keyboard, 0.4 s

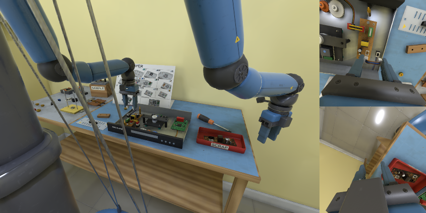R 439 364 481, 0 100 0, -95 0 -32, 46. L -163 352 756, 0 100 0, -94 0 34, 50. Base. Camera 436, 0 43 90, 100 -1 0

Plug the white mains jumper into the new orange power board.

L> f33 x10
